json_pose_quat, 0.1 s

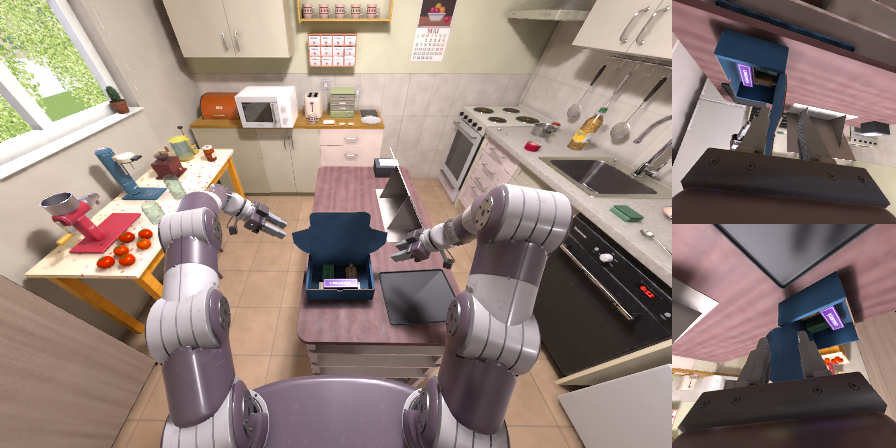R 510 -214 1054, 34 49 -80, -88 47 -9, 40. L 582 186 1092, 6 -73 -68, 100 9 0, 40. Base. Camera 26 0 1647, 72 0 -69, -1 -100 0
{"right": {"position": [0.510, -0.214, 1.054], "rotation": [0.289, -0.498, 0.808, 0.124], "gripper": 0.040}, "left": {"position": [0.582, 0.186, 1.092], "rotation": [0.292, 0.620, 0.676, -0.271], "gripper": 0.040}, "base": [0.000, 0.000, 0.000]}

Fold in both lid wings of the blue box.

{"right": {"position": [0.528, -0.218, 1.065], "rotation": [0.294, -0.518, 0.781, 0.188]}}
